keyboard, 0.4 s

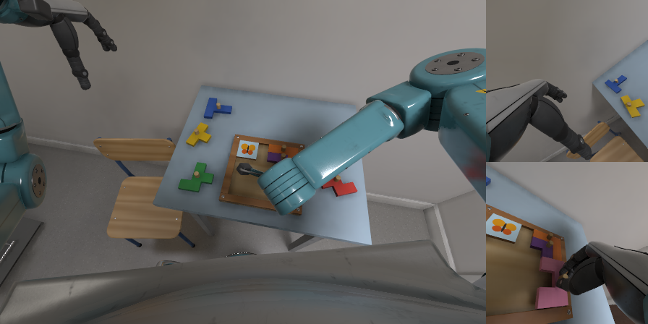R 123 486 207, -1 100 0, 67 0 74, 6, tips 15 36 125, 21 58 126, 4 56 126. L -290 257 370, 0 100 0, -8 0 -100, 96, tips 15 12 123, 21 -106 124, 4 -106 125. Camera 540, 0 87 49, 100 0 0

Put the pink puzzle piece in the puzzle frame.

R> d1 f3 x6
